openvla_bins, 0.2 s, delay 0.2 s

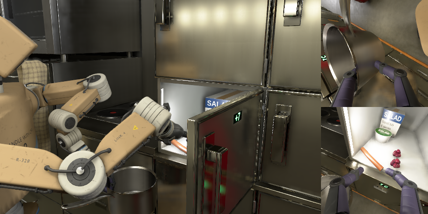R 59 112 931, 32 33 89, 95 -9 -31, 52, tips 0 -34 146, 0 34 147. L -185 296 987, 59 80 7, -78 55 28, 0, tips 0 7 144, 0 -9 145. Camera 1275, -1 -97 -23

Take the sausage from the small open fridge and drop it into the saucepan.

134 131 153 128 120 125 87 128 128 127 128 128 128 128 128 128 128 128 128 0 128 128 128 128 128 128
